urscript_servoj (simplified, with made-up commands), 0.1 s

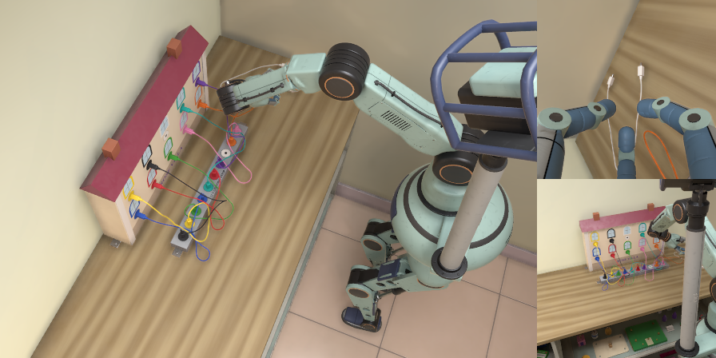R joints -3 47 81 -53 73 -49, 533 -156 946, -16 -77 -62, 6 62 -78, 26, tips 0 -21 146, 18 10 146, -18 11 146. Torso joints 288. Base. Camera 185 946 2420, 14 -47 -87, -93 -36 4
servoj([-0.0604, 0.8274, 1.4105, -0.9183, 1.2758, -0.8529])
rq_move(208)
set_thumb([0.000, -0.021, 0.146])
set_index([0.018, 0.010, 0.146])
set_middle([-0.018, 0.011, 0.146])
set_torso([0.288])
set_base([0.000, 0.000, 0.0000])

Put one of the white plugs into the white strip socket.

servoj([0.0507, 0.9191, 1.2392, -0.7539, 1.3353, -0.8115])
rq_move(209)
set_index([0.018, 0.011, 0.146])
set_base([0.000, 0.000, -0.0001])
